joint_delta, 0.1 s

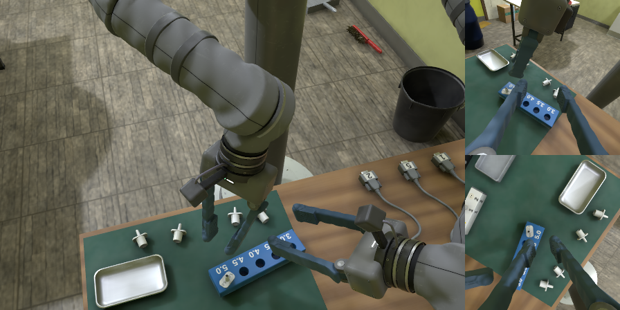R joints 87 -7 -99 63 -135 97 -127, 612 106 99, 27 -9 -96, -18 -98 4, 26. L joints 63 42 -66 58 -82 109 -132, 575 207 128, -23 -85 -47, -96 27 -1, 54. Camera 892 239 694, -58 -23 -78, -36 93 -1

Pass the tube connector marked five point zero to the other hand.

R525541500591503529535533
